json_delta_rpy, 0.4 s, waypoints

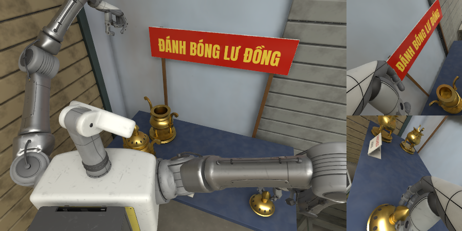R 199 -601 97, 0 0 -100, 83 56 0, 30, tips 15 27 134, 26 73 135, 6 72 135, -11 47 60. L 688 59 646, 0 0 -100, -62 79 1, 15, tips 16 -28 122, 18 -73 123, 7 -47 80, -11 -43 71. Base. Camera -305 -232 944, 78 4 -62, 2 -100 -3

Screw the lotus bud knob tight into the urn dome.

{"right": {"position": {"x": -1.0, "y": 0.0, "z": 1.1}, "rotation": {"roll": 0.0, "pitch": -0.3, "yaw": -6.9}, "grip": 0.34, "thumb": {"thumb_x": -1.0, "thumb_y": -3.4, "thumb_z": 0.2}, "index": {"index_x": -0.1, "index_y": 3.9, "index_z": -0.1}, "middle": {"middle_x": 0.0, "middle_y": 3.6, "middle_z": 0.1}, "ring": {"ring_x": 0.0, "ring_y": 0.1, "ring_z": 0.0}}, "left": {"position": {"x": 0.5, "y": -0.9, "z": 0.1}, "rotation": {"roll": 0.0, "pitch": -0.1, "yaw": 0.0}, "grip": 0.14, "thumb": {"thumb_x": 0.2, "thumb_y": -0.2, "thumb_z": -0.3}, "index": {"index_x": -0.2, "index_y": 0.2, "index_z": 0.0}, "middle": {"middle_x": 0.0, "middle_y": -0.1, "middle_z": 0.2}, "ring": {"ring_x": 0.0, "ring_y": 0.0, "ring_z": 0.1}}, "base": {"forward": 0.0, "left": -0.1, "turn_left": 0.0}}
